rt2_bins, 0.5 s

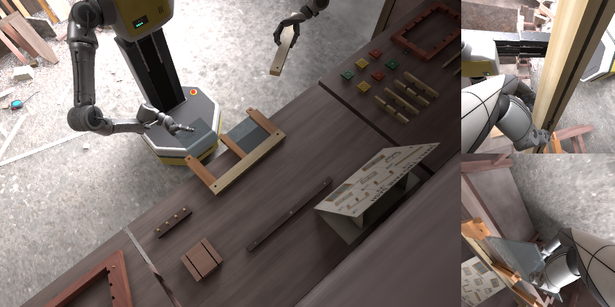R 500 -125 11, 76 59 26, 31 1 -95, 0, tips 17 41 134, 25 58 136, 6 56 135, -11 52 131. L 498 460 152, 41 -65 -64, 84 54 0, 41, tips 14 -22 134, 25 -79 135, 7 -79 135, -11 -73 131. Base. Camera 1326 -423 1388, -40 23 -89, 63 77 -8

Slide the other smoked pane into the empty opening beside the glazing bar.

0 128 127 128 128 128 129 255 128 128 128 128 128 128 128 128 128 128 128 128 128 128 128 128 128 128 191 128 128 128 128 128 128 128 128 128 128 128 128 128 128 128
